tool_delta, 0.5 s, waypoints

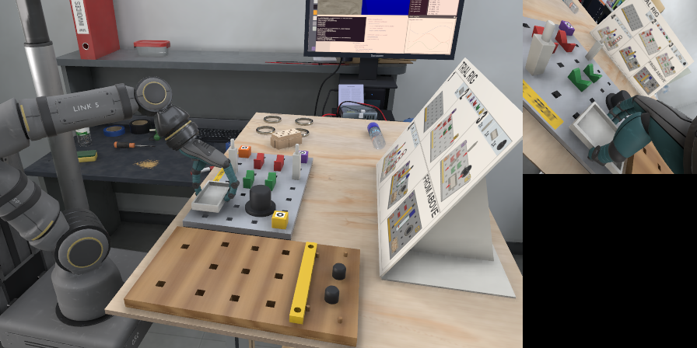R -95 399 725, -1 100 -3, 98 1 -22, 48, tips 13 6 105, 18 67 105, 3 67 105. Base. Camera 438, 0 44 90, 100 1 0

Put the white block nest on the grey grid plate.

R500500511500500500485t501517499i500490499m500493498
